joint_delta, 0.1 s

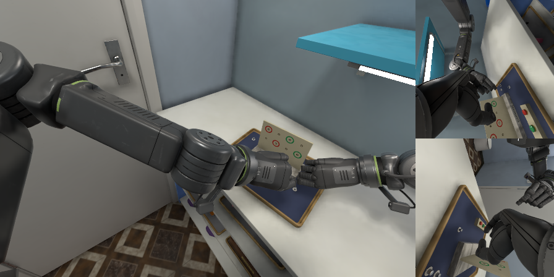R joints 18 71 -13 125 -75 56 88, 447 -214 70, 67 24 -71, -34 94 0, 6, tips 14 26 90, 15 53 91, 5 36 62, -9 34 55, -18 33 50. L joints 113 25 -103 133 -138 39 -161, 389 -101 139, 69 -24 -68, 29 96 -5, 14, tips 15 -21 90, 15 -57 92, 5 -36 62, -8 -34 56, -18 -33 50. Torso joints 552. Base. Camera 136 6 450, 75 7 -66, 10 -100 0

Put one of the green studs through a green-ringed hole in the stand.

R504500499500500502502501t500500500i500500500m500500500r500500500l500500499 L469495470464445509541501t500500500i500501500m500499500r500500501l500500501 T498 B500500500
